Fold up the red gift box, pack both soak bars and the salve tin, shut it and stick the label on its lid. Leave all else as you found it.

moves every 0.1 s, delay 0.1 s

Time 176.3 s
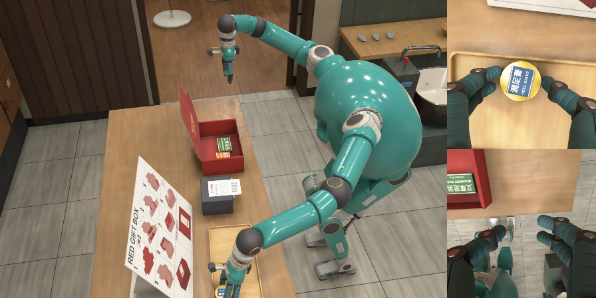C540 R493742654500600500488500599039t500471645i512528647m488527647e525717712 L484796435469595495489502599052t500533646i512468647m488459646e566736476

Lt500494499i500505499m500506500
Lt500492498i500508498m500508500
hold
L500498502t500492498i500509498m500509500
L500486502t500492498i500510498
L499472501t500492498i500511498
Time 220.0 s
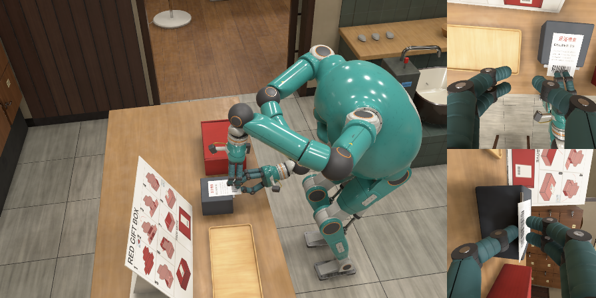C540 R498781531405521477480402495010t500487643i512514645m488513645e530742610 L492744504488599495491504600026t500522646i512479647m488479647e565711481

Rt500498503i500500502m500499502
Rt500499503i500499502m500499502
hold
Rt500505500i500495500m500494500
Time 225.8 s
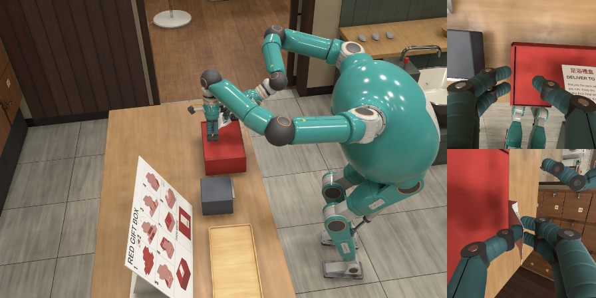C540 R491755602416550477452413487000t500494644i512506646m488505646e543718689 L475756573495600498491501600026t500522646i512479647m488479647e530714524

R500522500 L501514537
R505521500e498510499 L501515534
R508519499 L501517531
R508517500 L501519528
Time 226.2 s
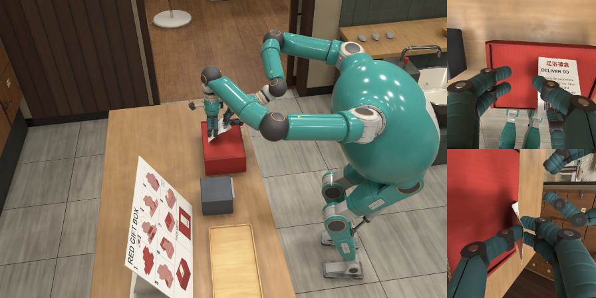C540 R491763602416550477452413487000t500494644i512506646m488505646e542723689 L474761586496600498491501600026t500522645i512479647m488479647e526716533

R507517501 L501520528
R506515501 L501520526
R504510500 L501519518
R502505499 L501519510
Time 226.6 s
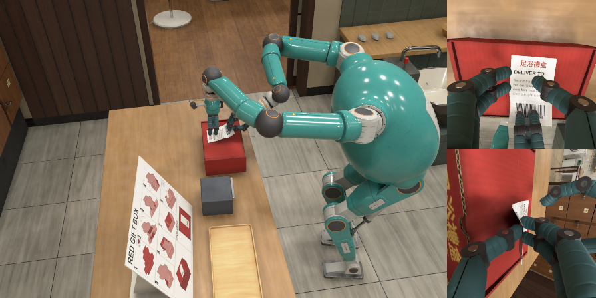C540 R494770602416550478452413487000t500494644i512506646m488505646e542727689 L474769598495600498491501600026t500522646i512479647m488479647e524720542

L501518504
R501501500 L501518502
L501516501
L501515500
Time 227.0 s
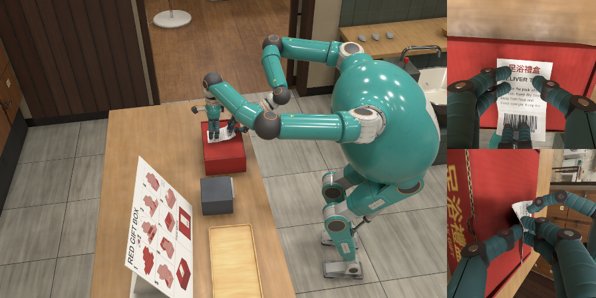C540 R494771602416550477452413487000t500494644i512506646m488505646e541729688 L475777601495600498491501600026t500522645i512479647m488479647e523724543

L501512499
Rt500521488i500479488m500481489 Li500499500
Rt500524486i500477487m500478488 L500512500499500499500
Rt500519489i500480489m500482490
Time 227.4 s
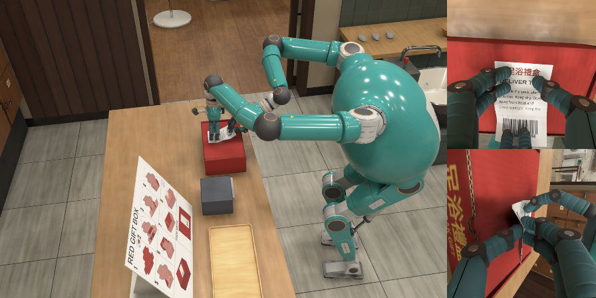C540 R495771602416550478452413487000t500494644i512506646m488504646e541729688 L475778601494600499491501600026t500522645i512479646m488479646e523725543

Rt500521488i500479488m500481489
Rt500524486i500477487m500479488 Lm500500501
Rt500520489i500481490m500483491 Lt500496499i500503499m500503500
R498499500t500507497i500493497m500494497 Lt500492498i500507498m500506499
R498498500t500499500i500501500m500501500 Lt500490497i500508498m500508498
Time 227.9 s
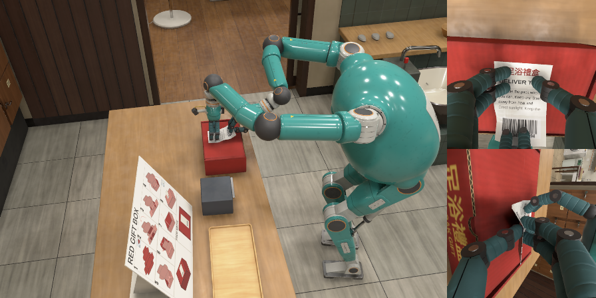C540 R495771602416550477452413487000t500494644i512506646m488504646e542729688 L475778601495600498491501600025t500521645i512480646m488478646e523725544

R497497499t500498500i500502500m500502500 Lt500491497
R497497499t500500499i500500499m500500499 Lt500496499m500506500
R497497499t500499500i500501500m500501500 Lt500502501i500499501m500504501
R497498500t500496500i500503500m500504500 Lt500505502i500497501m500502501
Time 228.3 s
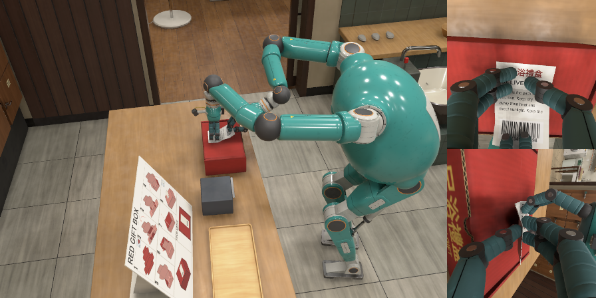C540 R494770602416550478452413487000t500492644i512508646m488506646e542728688 L475779601495600498491502600011t500512642i512486644m488481644e523725544

R497497500t500485500i500514500m500515500 Lt500506503i500496502m500501502
R497498499t500491501i500505500m500506500 Lt500506503i500495502m500500502
R497499500t500484501i500510501m500511501e500496498 Lt500507503i500495502
R498500500t500487501 Li500495502m500500502
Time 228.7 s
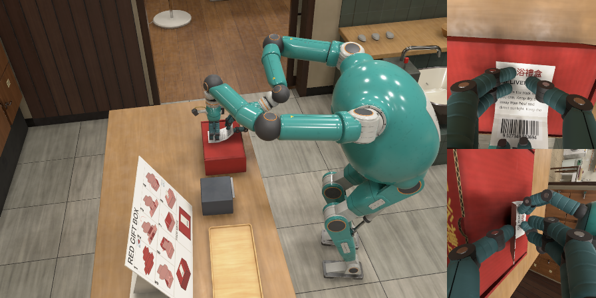C540 R493769601416550478452413487017t500482645i512516646m488515646e542727688 L475779601495600498491502600014t500514643i512485645m488481644e523725544

Rt500488500m500506500 Lm500500502
Lt500507502i500495501
R499501501
R501501501t500501500m500501500
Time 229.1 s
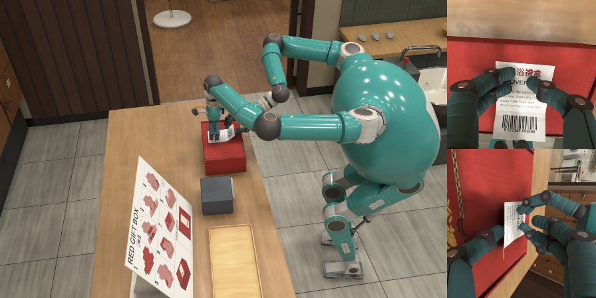C540 R493769601416550477452413487035t500469645i512521647m488521646e542726688 L475778601495600498491502600016t500515643i512484645m488481645e523725544

R506501501t500503500
R512500502t500504501 Lm500499501
R516500501t500505500 Lm500498502
R519499501t500505500 Lm500498502
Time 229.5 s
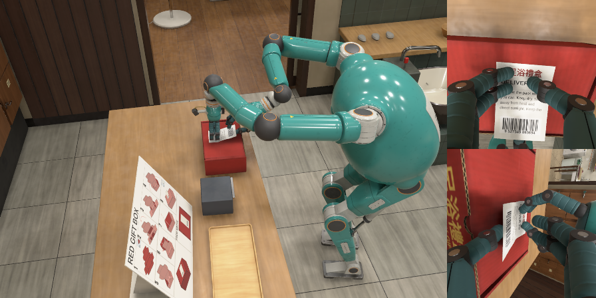C540 R496769602416550478452413487034t500471646i512521647m488521646e542727688 L475779601496600498492502600016t500516643i512483645m488482644e523725544

R522497504t500505499e502494503 Li500497502
R522495510i500501500m500501500
R520492523t500504498
R516490536t500503498i500502500m500502500 Lt500502502i500499501
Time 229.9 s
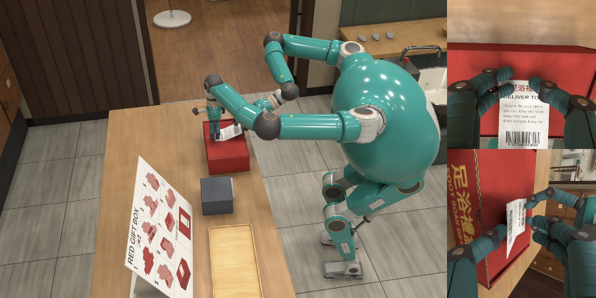C540 R503768606416549478452413487031t500474647i512522647m488522646e542726691 L475778602495600499492501600018t500518644i512482645m488484644e523725544

R511488543t500502498e521486543 Lt500503501i500497501
R508490543t500500499 Le500502498
R507491538500501499500t500499500
R505490532t500498500
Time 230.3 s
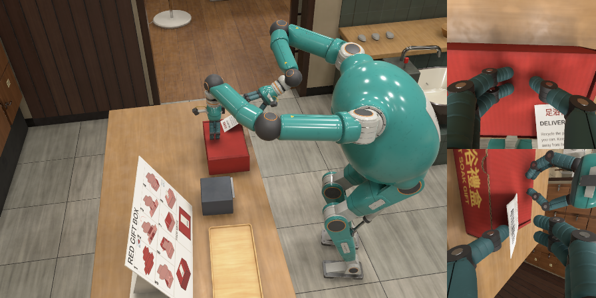C540 R508763624416549477452413487030t500477644i512523647m488523646e551721708 L475778602495600499491501600019t500519644i512482645m488483645e523725544

R503497519 Lt500502501i500498501
Lt500501501i500499501m500498501
R498501500t500499501
Rt500499501
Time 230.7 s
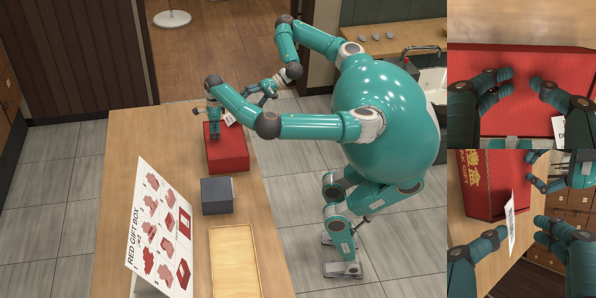C540 R509761630416550478452413487032t500475645i512523647m488523646e557719717 L475779602495600499492501600019t500519643i512482645m488483645e523724544

hold
hold
R498501500
R497501500
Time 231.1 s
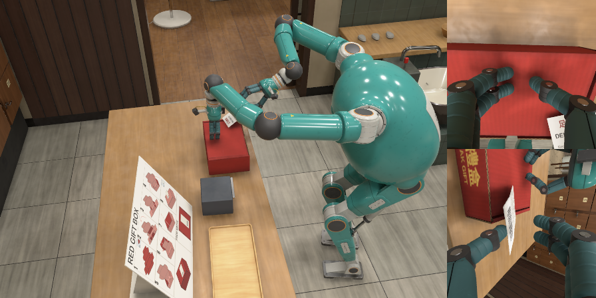C540 R509761630416550478452413487033t500474645i512523647m488523646e557719717 L475779602495600499492501600019t500518643i512482645m488483645e523724544

hold
hold
hold
L499499498
L500490500
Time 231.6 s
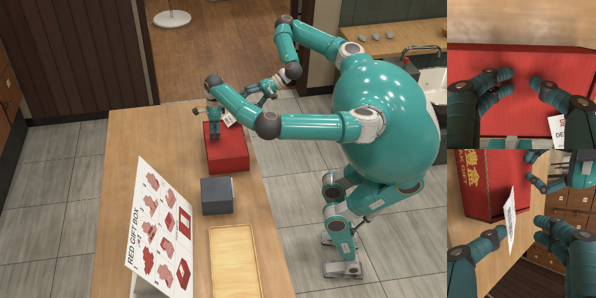C540 R509761630416550478452413487033t500474645i512523647m488523646e557719717 L475779602495600499492501600019t500518643i512482645m488483645e523724543

L504485510m500498501
L509487522500499500500t500503501i500497501m500497501
L512494529
L513499531500499500500
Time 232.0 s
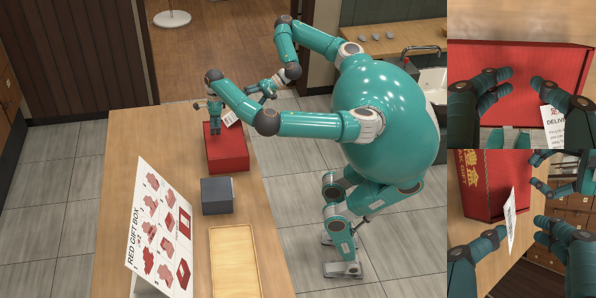C540 R508761630416550478452413487033t500474645i512523647m488523646e557719717 L477774606495600498491502600022t500520645i512481646m488481646e523722547

L512500529i500499500
Rt500501500 L511500526500499500500
L507500516
L502501506
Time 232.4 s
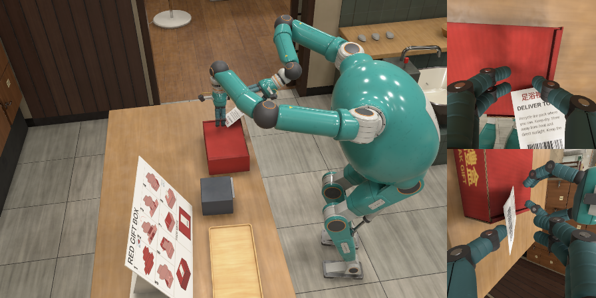C540 R508761630416550478452413487032t500474645i512523647m488523646e557719717 L482774619496600498489502599026t500522645i512479647m488479646e523721557

L500501500
hold
hold
L503505499
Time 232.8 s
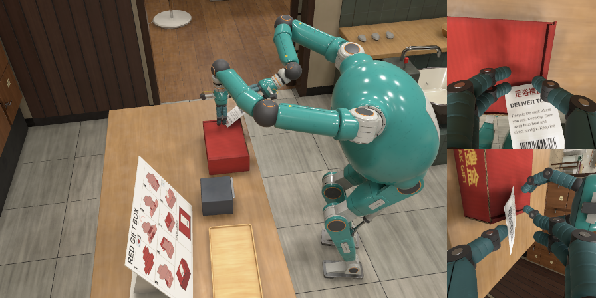C540 R508761630416550478452413487032t500475645i512523647m488523646e557719717 L482774620495600498489502599026t500522645i512479647m488479646e523722558

Rt500499500 L507511498
L505512498
L502510499
R498501499 L500506500
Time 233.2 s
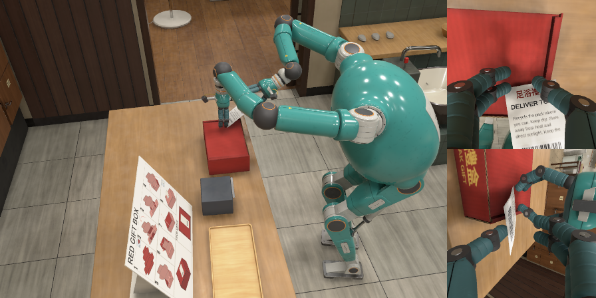C540 R508761630416550478452413487032t500474645i512523647m488523646e557719717 L484777620495600498489502599026t500522645i512479647m488479646e523723556

R496503498 L500502500
R494504498
R493504497
R493504497
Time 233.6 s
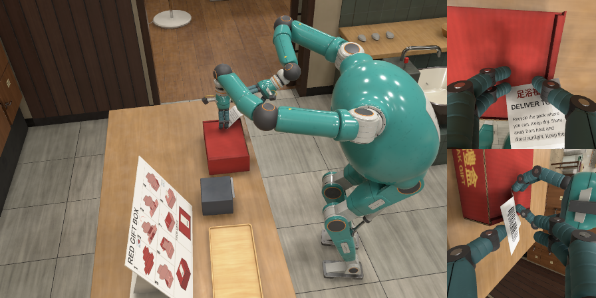C540 R507762630416550478452413487033t500474645i512523647m488523646e556720716 L484778620495600498489502599026t500522645i512479647m488479646e523724556

R494504497
R496502498
Lt500500501
Rt500501500
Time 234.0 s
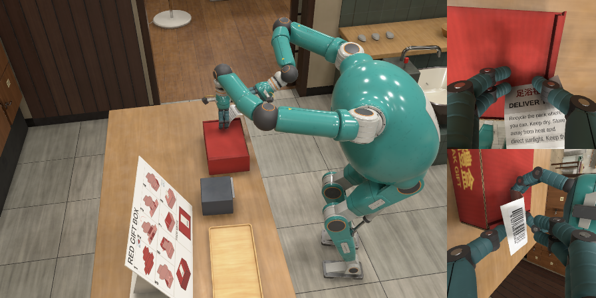C540 R505764628416550478452413487033t500474645i512523647m488523646e555721715 L484778620496600498489502599026t500522645i512479647m488479646e523724556

hold
hold
Lt500501500
R501500500
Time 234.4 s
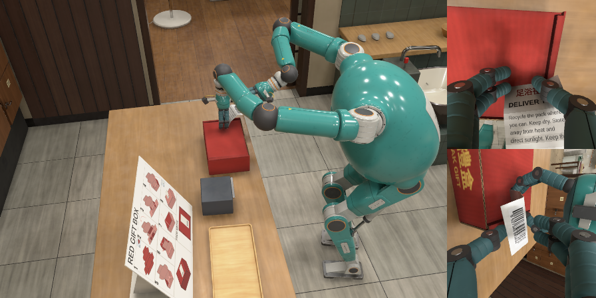C540 R504763628416550478452413487032t500475645i512523647m488523646e555721715 L484778620495600498489501599026t500522646i512479647m488479646e523724556

hold
Rt500499500
hold
Lt500501500
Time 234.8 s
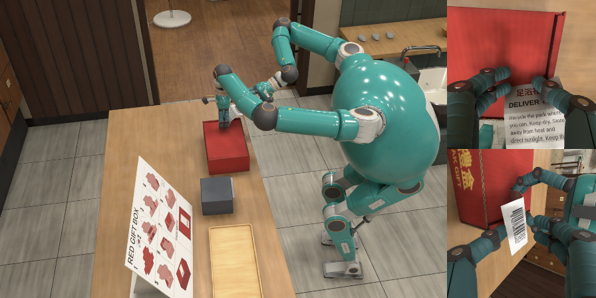C540 R505763628416550478452413487032t500475645i512523647m488523646e555721715 L484778620495600498489501599026t500522646i512479647m488479646e523724556

hold
Ri500494500m500495500
hold
Ri500494500
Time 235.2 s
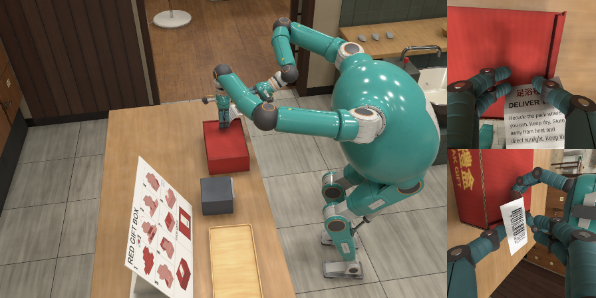C540 R505763628416550478452413487032t500474645i512522647m488523646e555721715 L484778620495600498489502599026t500522645i512479647m488479646e523724556

Ri500494500m500495500
Ri500494500m500495500
Ri500494500m500495500
Ri500494499m500495500 Lt500501501
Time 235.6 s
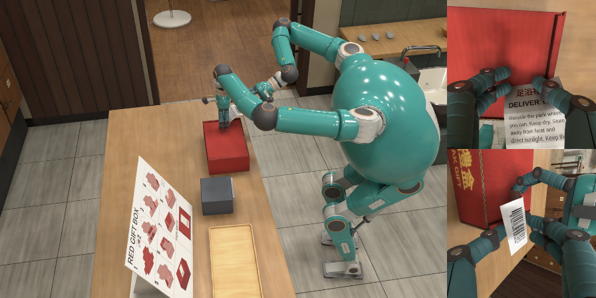C540 R505763628416550478452413487025t500474645i512515647m488517647e555721715 L484778620496600498489502599026t500522645i512479647m488479646e523724556

Ri500494499m500495500
Ri500494500m500495500
Ri500495500m500495500
Ri500496500m500495500
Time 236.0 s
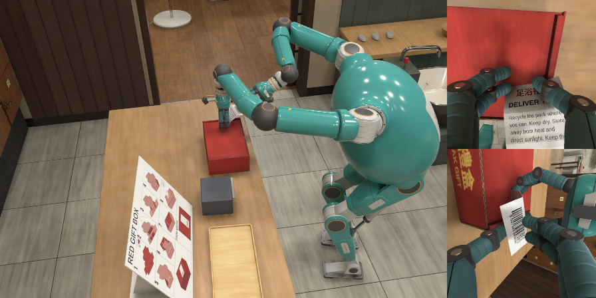C540 R505763628416550478452413487019t500474645i512508646m488511647e555721715 L484778620495600498489501599026t500522646i512479647m488479646e523724556

Rm500495500 Lt500502500
Rt500502499m500499499
Rt500505499i500497499m500498499
Rt500507498i500496498m500498498
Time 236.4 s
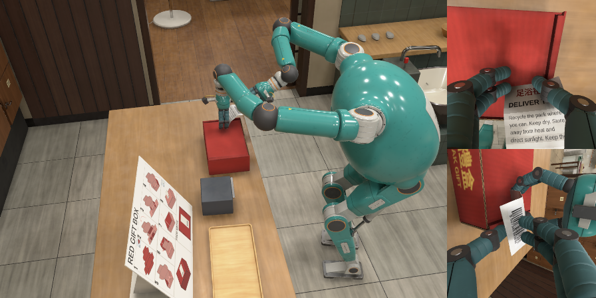C540 R505763628416550478452413487014t500474645i512504646m488506647e555721715 L484778620495600498489502599026t500522645i512479647m488479646e523724556

Rt500506499i500496498m500497499
Rt500504499i500497499m500497499
Rt500503500
Ri500498500m500498500
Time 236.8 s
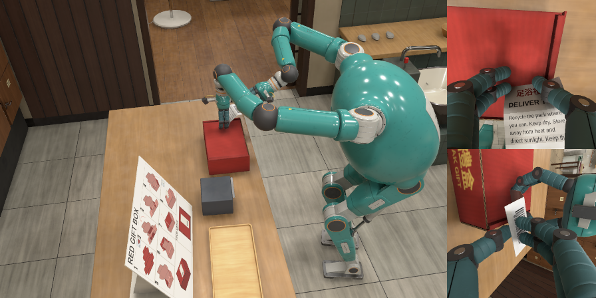C540 R505763628416550478452413487004t500481644i512501645m488504645e555721715 L484778620496600498489502599026t500522645i512479647m488479646e523724556

Rt500502500i500497500m500498500
R500500501i500496499m500498500
Rt500503500m500498500
R500500500t500503499
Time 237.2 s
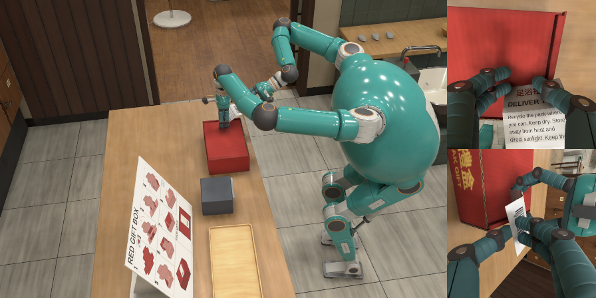C540 R505763628416550478452413487002t500482644i512500646m488502645e555721715 L484778619495600498489502599026t500522645i512479647m488479646e523724556

Rm500498499 Lt500501501
Rt500503499i500496499m500497499
R501499500 L498498500
R503497500 L493494498
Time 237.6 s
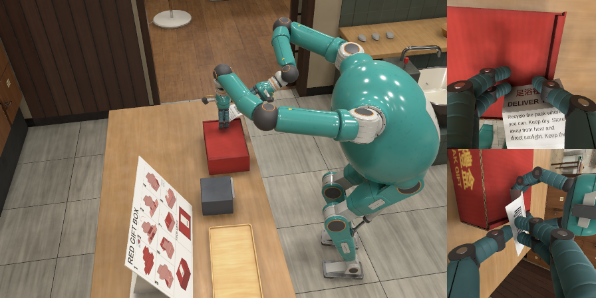C540 R505763628416550478452413487000t500483644i512499645m488501645e555721715 L484778620495600498489501599026t500522646i512479647m488479646e523724556

R504492499t500503500 L489487494
R502485497i500497499 L487482488t500499499
R499480494 L487479482
R496480490500501500500t500503499m500497499e496486490 L487477476
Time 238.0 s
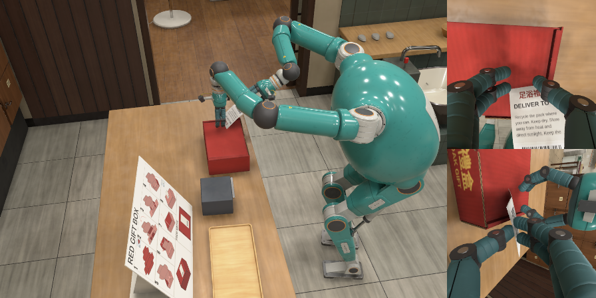C540 R506760628416550478452413487000t500484644i512498646m488500645e555719715 L480773617496600498489502599027t500523646i512479647m488479646e523722556

R493483484500503500500e490485481 L489479470
R490490478500505500500i500497498 L493483463
R488496473500506500500 L497487459
R487497472500506501500 L498488457
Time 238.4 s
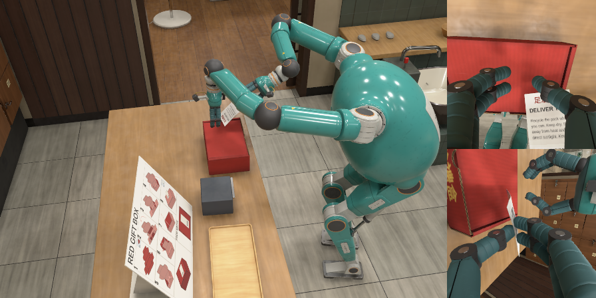C540 R504753622416550481451413489000t500484644i512498646m488500645e552714707 L476765604496600498489502599026t500522645i512479647m488479646e524718547

R486497472500506501500 L499489457
R486498473500506500500t500503499e486498461 L499489458
R487498473500507500500e488497462 L499490461500500500500
R488498474500506501500e491497463 L499491466
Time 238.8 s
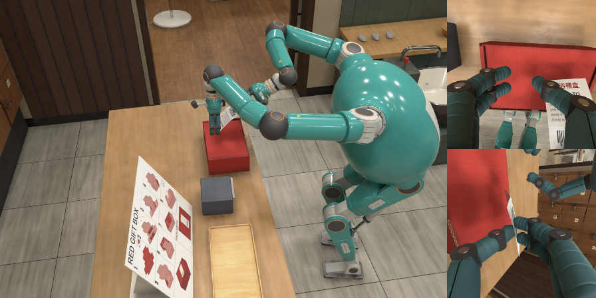C540 R498752610414550489450413494000t500484644i512498645m488500645e544714690 L476760586496600498489502599026t500522645i512479647m488479646e527716532

R491499480500504501500 L500494477
R496500491500502500500 L500498490
hold
L500500501
